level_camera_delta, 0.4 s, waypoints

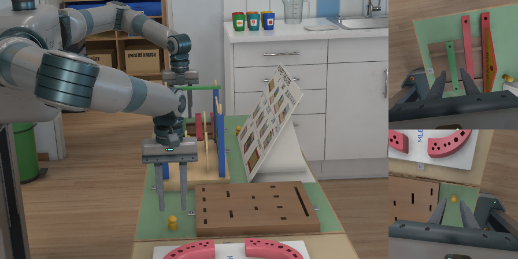R -77 619 1311, 0 100 1, -100 0 -1, 41. L -69 619 2069, 0 100 0, 100 0 2, 45. Base. Camera 660, -1 31 95, 100 4 0

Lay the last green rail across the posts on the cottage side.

R500500500500500500500 L500542501500500500500 B500500500
